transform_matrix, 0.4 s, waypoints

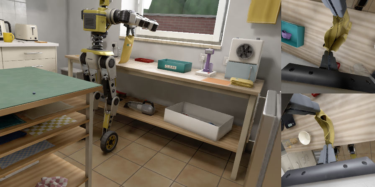R 386 -15 1089, 15 26 -95, -4 -96 -27, 3. L 501 -7 1089, 4 -25 -97, -3 97 -25, 3. Base. Camera -1413 -1326 1121, 82 50 -28, 54 -84 8
right matrix: 0.987 -0.040 0.153 0.386 -0.079 -0.963 0.256 -0.015 0.137 -0.265 -0.954 1.089; gripper: 0.003
left matrix: -0.999 -0.029 0.042 0.501 -0.039 0.967 -0.251 -0.007 -0.033 -0.253 -0.967 1.089; gripper: 0.003
base: 0.000 0.000 0.000

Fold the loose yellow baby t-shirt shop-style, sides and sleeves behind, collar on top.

right matrix: 0.988 -0.005 0.154 0.386 -0.058 -0.938 0.343 -0.004 0.143 -0.348 -0.927 1.118; gripper: 0.001
left matrix: -0.999 -0.006 0.038 0.500 -0.019 0.938 -0.345 0.006 -0.034 -0.346 -0.938 1.118; gripper: 0.000
base: -0.001 0.000 0.000
